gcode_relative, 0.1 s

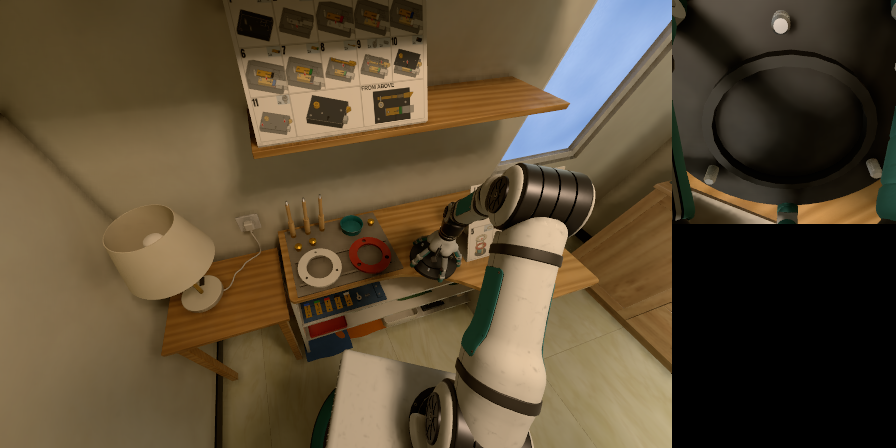R 604 -66 15, 0 0 -100, 98 20 0, 158, tips 0 -87 147, 87 -25 146, 55 76 144, -51 76 145, -85 -25 147. Camera 23 205 817, 64 13 -76, 20 -98 0

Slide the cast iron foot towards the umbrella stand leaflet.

G91 G1 X-5.0 Y-3.4 Z0.0 A0.1 B0.0 C0.7 S151.1
